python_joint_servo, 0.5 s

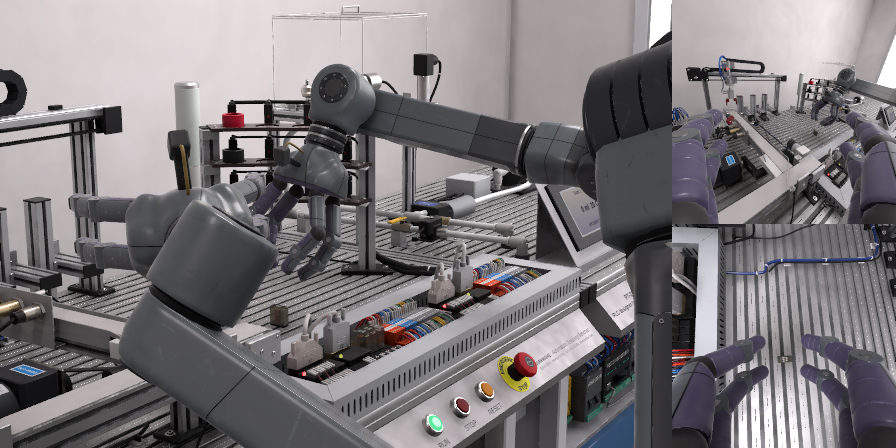R joints 58 30 -35 54 -109 89 -170, 791 -196 105, 12 43 -89, 99 -5 11, 44, tips 22 -32 176, 22 31 176, -22 31 176, -22 -31 176. L joints -21 24 27 127 -83 50 -142, 568 253 284, 78 -62 -7, -61 -79 6, 151, tips 22 88 176, 22 -88 176, -22 -88 176, -22 88 176. Torso joints 603. Camera -191 1015 517, 57 -79 -22, -81 -59 -1
right.servo_j([1.004, 0.530, -0.615, 0.948, -1.910, 1.548, -2.974])
right.gripper.move(0.044)
right.move_thumb(0.022, -0.032, 0.176)
right.move_index(0.022, 0.031, 0.176)
right.move_middle(-0.022, 0.031, 0.176)
right.move_ring(-0.022, -0.031, 0.176)
left.servo_j([-0.370, 0.425, 0.472, 2.210, -1.454, 0.879, -2.481])
left.gripper.move(0.151)
left.move_thumb(0.022, 0.088, 0.176)
left.move_index(0.022, -0.088, 0.176)
left.move_middle(-0.022, -0.088, 0.176)
left.move_ring(-0.022, 0.088, 0.176)
torso.move(0.603)

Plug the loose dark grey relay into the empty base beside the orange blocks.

right.servo_j([1.005, 0.500, -0.639, 0.902, -1.932, 1.510, -2.990])
right.gripper.move(0.045)
right.move_index(0.022, 0.032, 0.176)
right.move_middle(-0.022, 0.032, 0.176)
left.servo_j([-0.369, 0.425, 0.471, 2.208, -1.452, 0.880, -2.482])
